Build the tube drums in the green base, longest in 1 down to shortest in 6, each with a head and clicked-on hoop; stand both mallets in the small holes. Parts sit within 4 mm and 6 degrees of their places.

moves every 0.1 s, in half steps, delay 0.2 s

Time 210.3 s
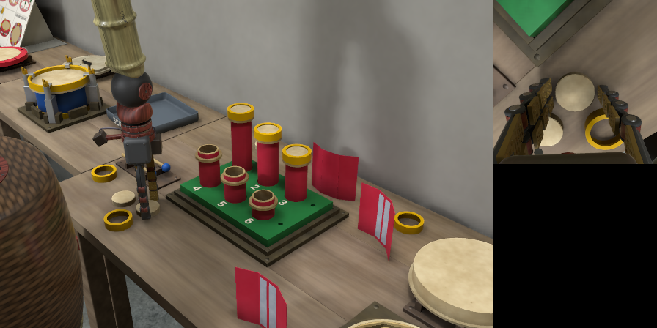C530 R439676519500600500509500400054e425505498

hold
hold
R501484498
R503464497500498500500
R510434498501494498500
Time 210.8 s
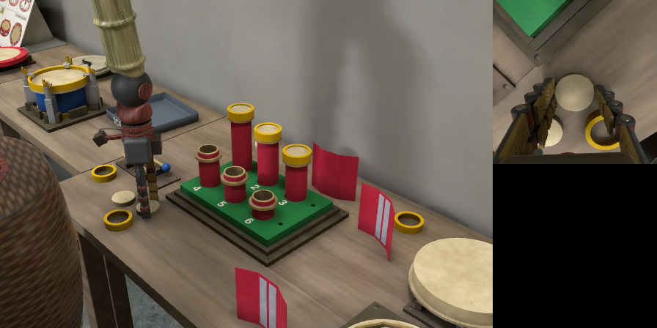C530 R439676519500600500509500400053e425505498

R519410495500488500500
R537398501500482500500
R553398508500476500500
R569408517500474500500
R580416526500472500500
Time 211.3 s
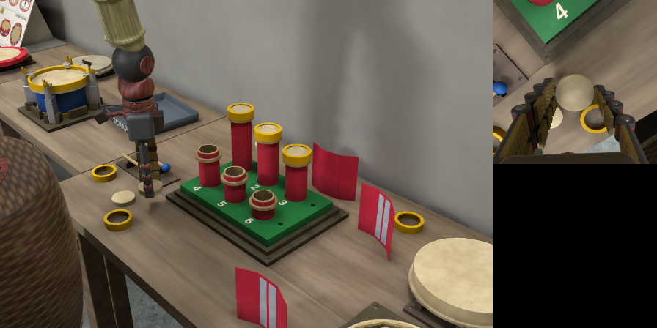C530 R445658519500600500518500402053e421489487

R588430534497474501500
R592444540498474499500
R586468542498478499500
R575490537500482500500
R547510523500490500500
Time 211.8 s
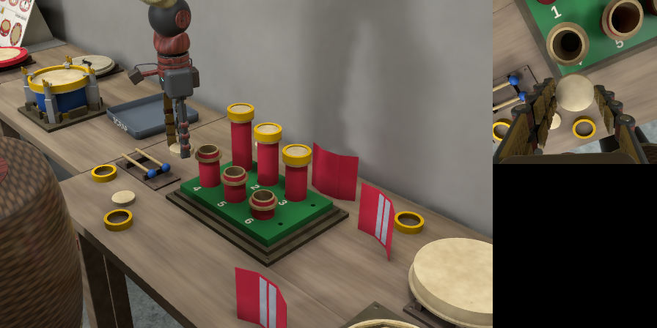C530 R463641527500600500538500408053e424484483

R522516510501496498500
R503512497
hold
hold
R499498497
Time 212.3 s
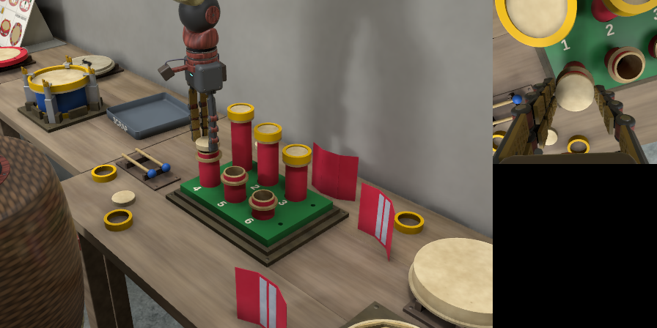C530 R474643532500600500546500411053e430489487

hold
hold
hold
hold
R499500497
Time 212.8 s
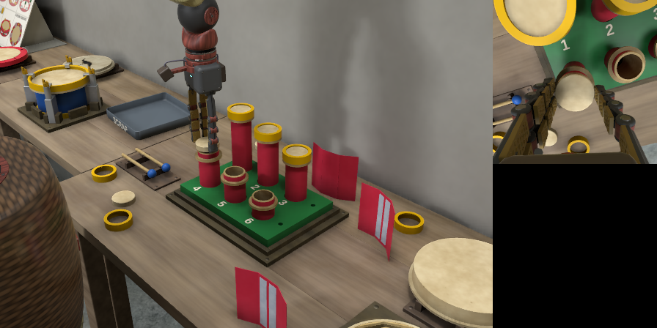C530 R474643532500600500546500411053e430489487

R500506496
R500512496
R501512498
R501512498
R499510497500498500510
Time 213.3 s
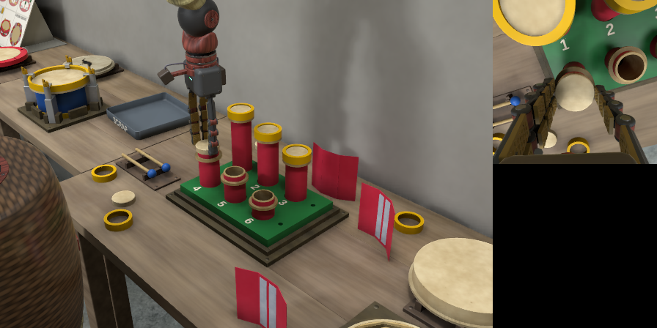C530 R474645532500600500546500411053e431491488

hold
hold
hold
hold
hold
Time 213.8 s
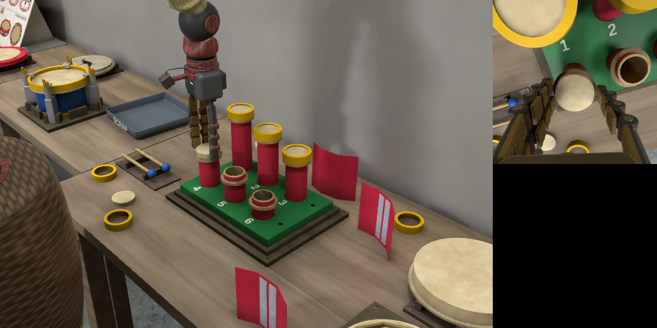C530 R474647532500600500547500412061e432492488

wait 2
R495486496
R487476490500500500512
R461474479501494498500
R434484465500490500500
R413502454500488500500
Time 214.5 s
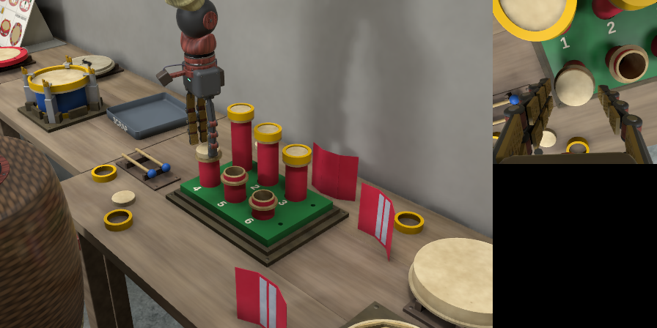C530 R472644531500600500548500412063e429488486

R408518451500486500500
R409530449500486500500
R410532452499486502500
R410534452501486503500
R410538452501486503500
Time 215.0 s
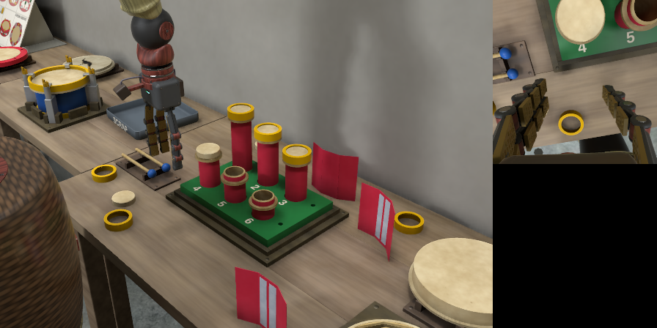C530 R452648521501600500557499418075e421485484

R412546451499486502500
R419552456500488500500
R434556465500490500500
R453556473502494501500
R476544485502496501500
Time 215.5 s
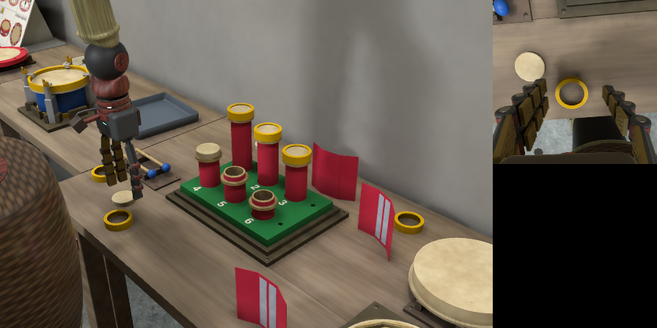C530 R429661509501600500566499425075e415490488

R491530492
R497512497
hold
R499496497500500500500
hold
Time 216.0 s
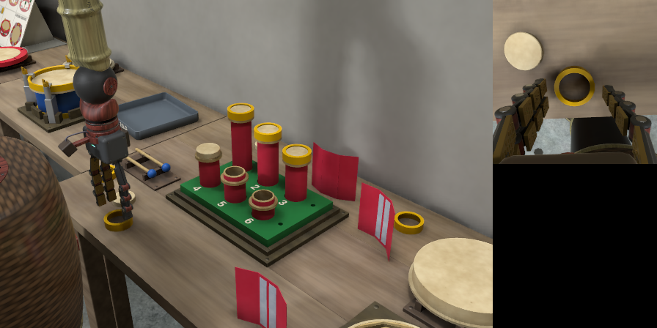C530 R425669507500600500568500426075e417496492

hold
R500504500
R501514498
R499524497
R499530497
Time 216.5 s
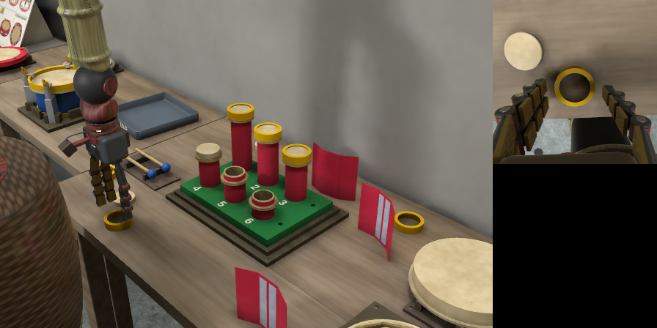C530 R425670507500600500568500427075e417497492

R497526497
R499518497500500500477
hold
R500502496
hold
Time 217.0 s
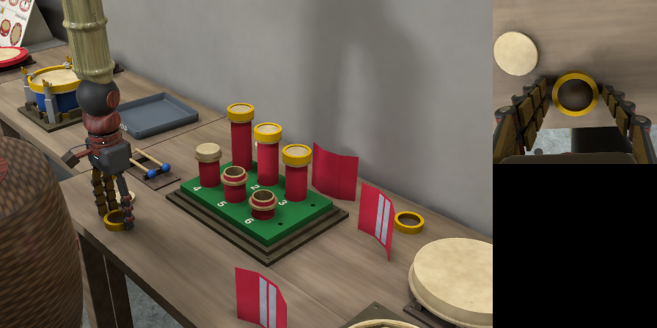C530 R425676507500600500568500426075e419503496

hold
hold
hold
hold
hold
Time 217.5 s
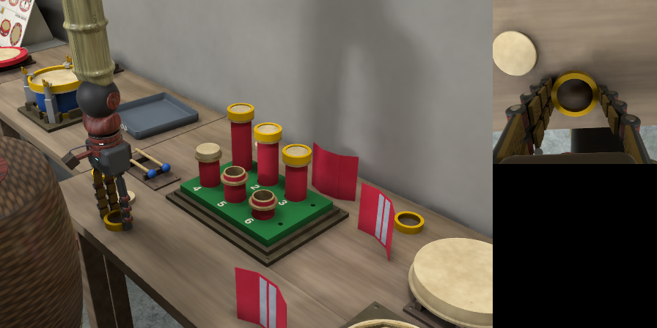C530 R426676507500600500568500426060e419503496

R501484498
R504466500e487476479
R520438509e481454459
R535418515e483442449
R556408526
R573414534
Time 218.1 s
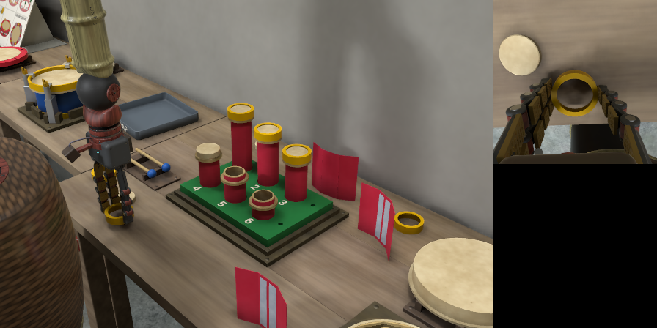C530 R428668508500600500568500427060e416495488

R585424541
R588430543
R590436543
R592440544
R596444546
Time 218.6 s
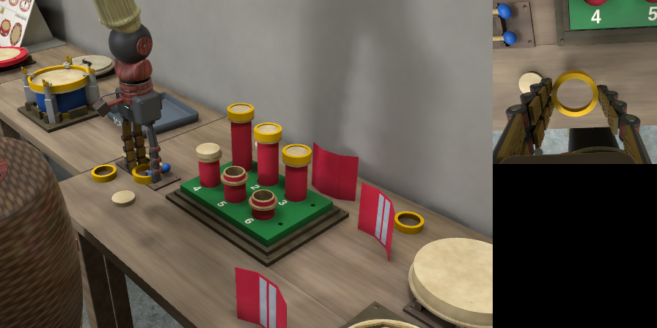C530 R447649518499600500568500427060e418485481

R596452546
R588472543
R575496537
R547514523
R522520510
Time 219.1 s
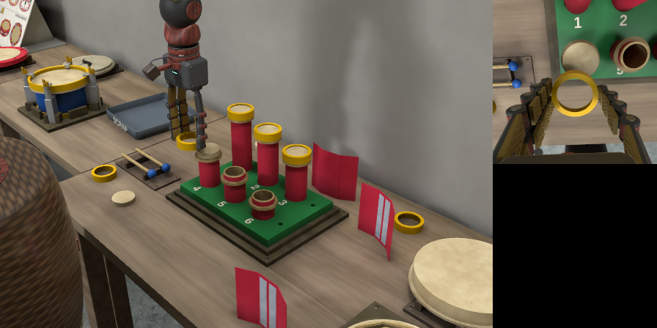C530 R470639530499600500568500426060e427487484

R503514497
R498504495
hold
hold
hold
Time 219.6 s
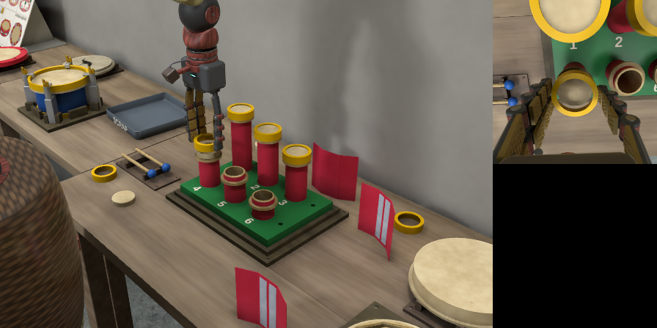C530 R475642533500600500568500427060e429490485

hold
hold
R499500497
R499504497
R499510497
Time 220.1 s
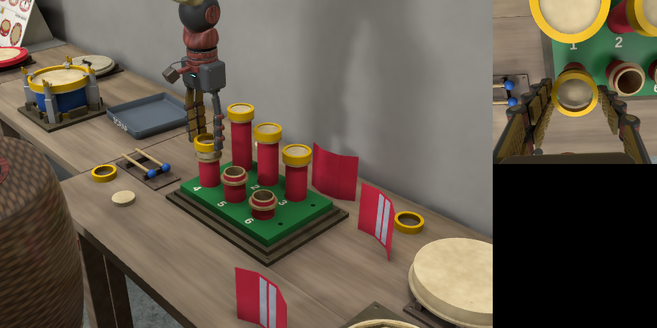C530 R475642533500600500568500426060e429490486

R499510497
R500508496
R502508496
R499508497
R499510497
